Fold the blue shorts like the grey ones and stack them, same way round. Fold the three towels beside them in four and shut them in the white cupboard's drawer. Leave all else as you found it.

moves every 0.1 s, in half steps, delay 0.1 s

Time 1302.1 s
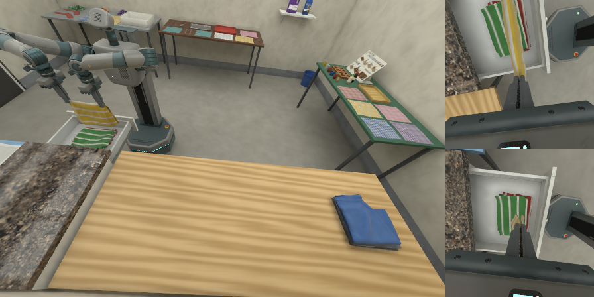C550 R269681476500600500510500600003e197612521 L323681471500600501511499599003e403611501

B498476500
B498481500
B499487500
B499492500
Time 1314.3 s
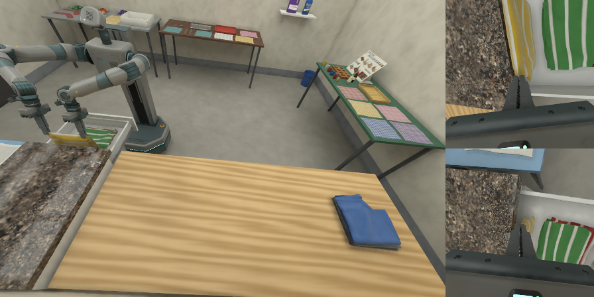C550 R250710430498595468504532595003e191632512 L304710428498595469504531595003e377628492

hold
hold
hold
hold
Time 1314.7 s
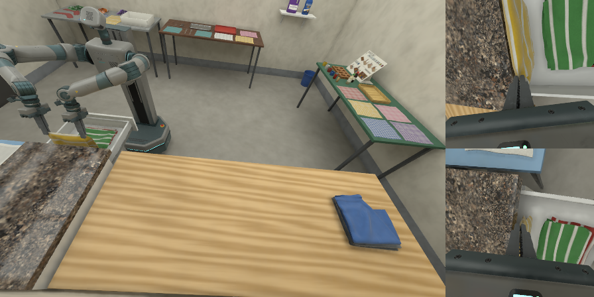C550 R250709430498595468504532595003e191632512 L304710428498595469504531595003e377628492

hold
hold
hold
hold
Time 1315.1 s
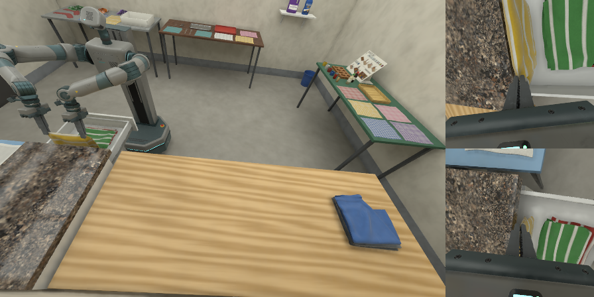C550 R250710430498595468504532595003e191632512 L304710428498595469504531595003e377628492

L501498503501500498500
hold
hold
hold
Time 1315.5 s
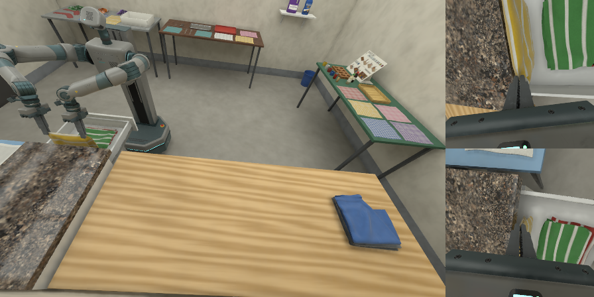C550 R250710430498595468504532595003e191632512 L304710428499595469504531595003e376628492

hold
hold
hold
hold
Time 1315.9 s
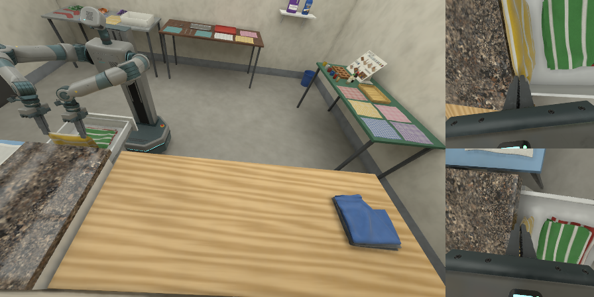C550 R250710430498595468504532595003e191632512 L304710428499595469504531595003e376628492

hold
hold
hold
hold
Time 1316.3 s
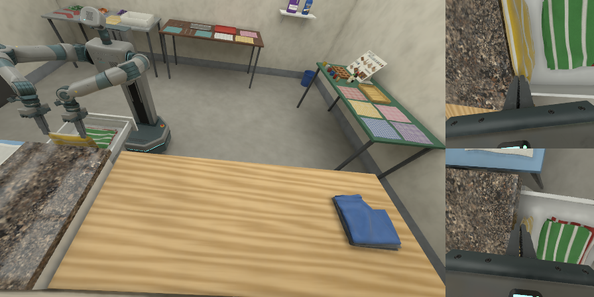C550 R250710430498595468504532595003e191632512 L304710428499595469504531595003e376628492

hold
hold
hold
hold
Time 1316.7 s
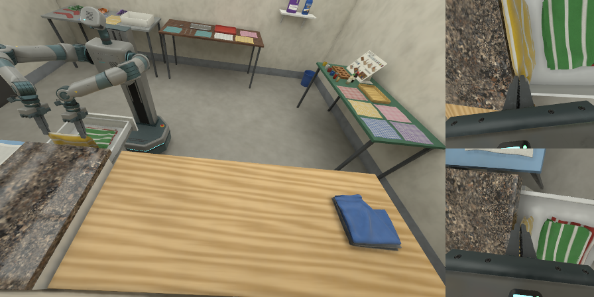C550 R250710430498595468504532595003e191632512 L304710428499595469504531595003e376628492

hold
R500512500502500501500 L500512500
R500528500 L502528501
R502550501 L502548501
R502560501 L504560501e495530490
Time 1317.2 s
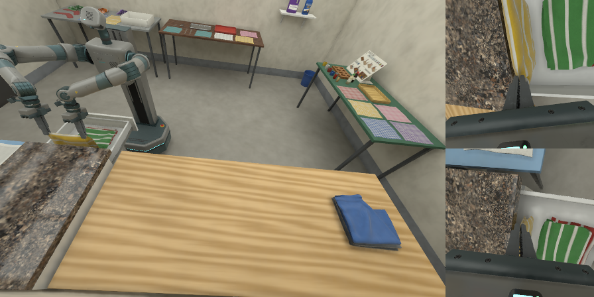C550 R249710430498595469504532595003e191633511 L304710428499595469504531595003e376629492

R503556505500498500500 L504554506
R503544511498498499500 L505542512
R505528531496498499500 L504528533497498501500
R505518550494498498500 L508520553496498501500
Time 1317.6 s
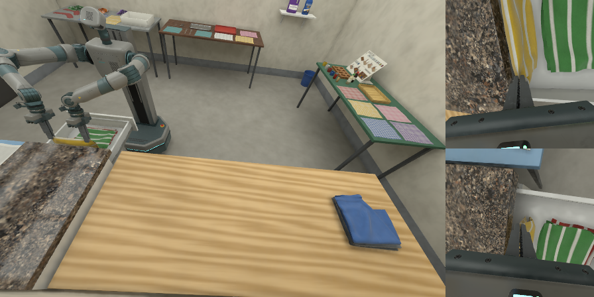C550 R250720430498595469504531595003e191638510 L304720428499595469504531595003e376632491

R506512565e472494516 L507512570494498500500
R508508572496496499500e474490517 L509508576
R508508572 L506508578498498499500
R506506571 L507508576500496500500
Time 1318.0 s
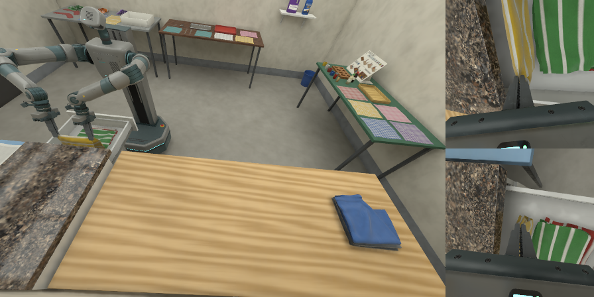C550 R251723439499594466503534594003e186637512 L305723437499594466503534594003e380631492

R505506569500498500500 L505506575
R502506570 L505506575e511490506
R501508568502498501500 L504508573500498500500e505490504
R502512566 L503512568e501494503
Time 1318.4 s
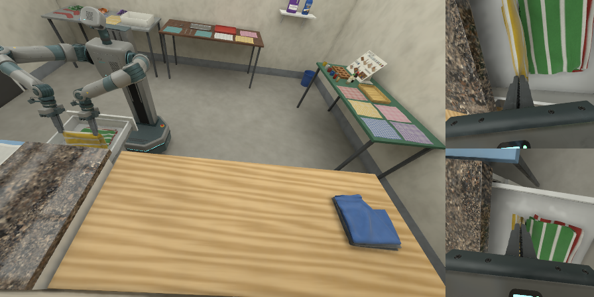C550 R252724449500594466502534594003e182636515 L306724449500594466502534594003e383629493

R500520563500498500500 L502520566e498502499
R501530561500498500500 L502528564
R502536559 L503536562
R502542558 L504542560500498500500
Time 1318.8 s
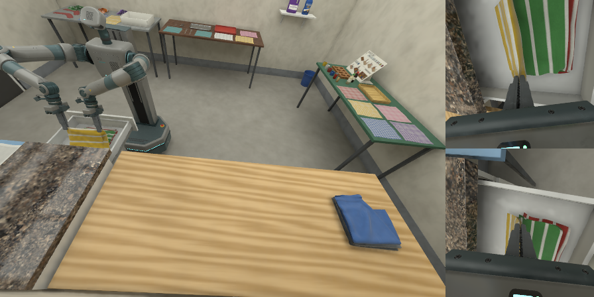C550 R252727458500594466501534594003e179636517 L306727458500594466501534594003e383629494

R502544558 L502544559
R502546558500498500500 L502546559
R502544558e494522498 L502544559
R502542559 L502542559
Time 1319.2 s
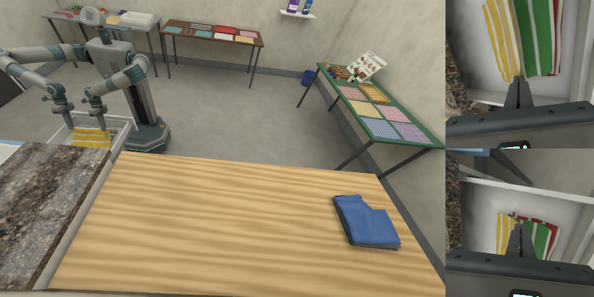C550 R252734468500594466500534594003e177640517 L307734468500594466500534594003e382632492

R504542560 L502542558
R502540558497500501500 L503540556
R502538553 L504538554498500499500e480528489
R502534547 L503534549
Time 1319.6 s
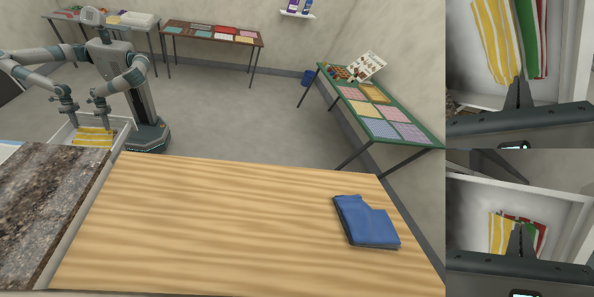C550 R252740476501594466500534594003e176644517 L307740476500594466500534594003e381637490

R502528539 L502528539
R503520530 L501520530
R502512520 L502512520
hold
